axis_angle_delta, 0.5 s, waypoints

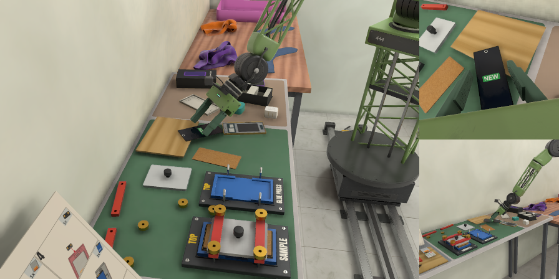R 1138 -180 853, 70 -22 -68, -26 -96 4, 71. Base. Camera 1780 542 1470, -57 -60 -57, -73 69 0

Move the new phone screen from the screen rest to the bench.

position: 0.0 0.0 -1.3; rotation: -0.65 -0.72 0.24 0.2
base: 0.0 0.0 0.0
